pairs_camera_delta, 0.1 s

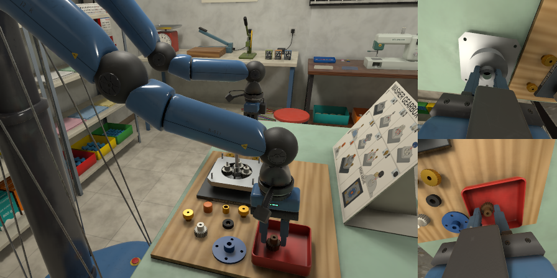R 143 215 640, 7 90 44, 95 7 -29, 31. L 163 -29 1089, 3 90 44, -34 43 -84, 34. Base. Camera 1367, -3 -90 -44

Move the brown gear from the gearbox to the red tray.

R: position x=+0 y=+0 z=+0 | L: position x=+0 y=-1 z=-1 rotation rx=+0.0 ry=+0.0 rz=+0.1 grip=-10 | base forward=+0 left=+0 turn_left=+0.0
